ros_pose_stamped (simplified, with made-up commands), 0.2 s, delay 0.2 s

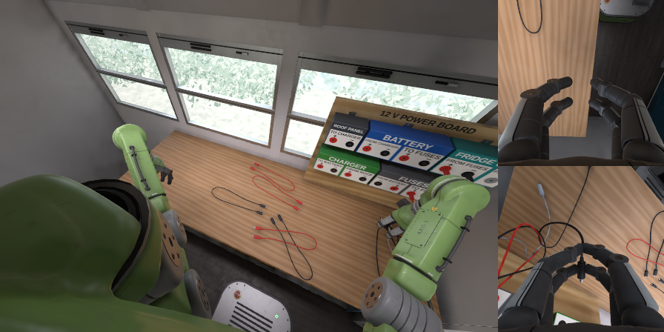R 503 -335 212, 4 0 -100, -62 79 -2, 0, tips 18 -1 146, 18 7 147, -18 12 144, -18 -11 144. L 325 526 223, 0 0 -100, -100 -2 0, 26, tips 18 21 147, 18 -21 147, -18 -21 147, -18 21 147. Base. Camera 103 32 817, 59 26 -76, 40 -92 0
right_pose: {position: {x: 0.5031, y: -0.3348, z: 0.2117}, orientation: {x: -0.326, y: 0.945, z: -0.007, w: 0.017}}
right_gripper: {position: 0.0000}
right_thumb: {thumb_x: 0.0181, thumb_y: -0.0014, thumb_z: 0.1464}
right_index: {index_x: 0.0184, index_y: 0.0072, index_z: 0.1468}
right_middle: {middle_x: -0.0184, middle_y: 0.0115, middle_z: 0.1444}
right_ring: {ring_x: -0.0184, ring_y: -0.0107, ring_z: 0.1441}
left_pose: {position: {x: 0.3251, y: 0.5255, z: 0.2228}, orientation: {x: -0.715, y: 0.699, z: 0.001, w: 0.001}}
left_gripper: {position: 0.0261}
left_thumb: {thumb_x: 0.0184, thumb_y: 0.0212, thumb_z: 0.1466}
left_index: {index_x: 0.0184, index_y: -0.0209, index_z: 0.1467}
left_middle: {middle_x: -0.0184, middle_y: -0.0209, middle_z: 0.1467}
left_ring: {ring_x: -0.0184, ring_y: 0.0209, ring_z: 0.1467}
base: {forward: 0.0000, left: 0.0000, turn_left: 0.000}

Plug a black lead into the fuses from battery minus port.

right_pose: {position: {x: 0.5722, y: -0.3122, z: 0.2198}, orientation: {x: -0.066, y: 0.998, z: 0.001, w: 0.017}}
right_thumb: {thumb_x: 0.0181, thumb_y: 0.0384, thumb_z: 0.1116}
right_index: {index_x: 0.0184, index_y: -0.0452, index_z: 0.0939}
right_middle: {middle_x: -0.0184, middle_y: -0.0371, middle_z: 0.1025}
right_ring: {ring_x: -0.0184, ring_y: 0.0370, ring_z: 0.1023}
left_pose: {position: {x: 0.3254, y: 0.5255, z: 0.2226}, orientation: {x: -0.715, y: 0.699, z: 0.000, w: 0.001}}
left_gripper: {position: 0.0257}
left_thumb: {thumb_x: 0.0184, thumb_y: 0.0205, thumb_z: 0.1470}
left_index: {index_x: 0.0184, index_y: -0.0206, index_z: 0.1468}
left_middle: {middle_x: -0.0184, middle_y: -0.0206, middle_z: 0.1468}
left_ring: {ring_x: -0.0184, ring_y: 0.0206, ring_z: 0.1468}
base: {forward: 0.0000, left: -0.0001, turn_left: 0.000}
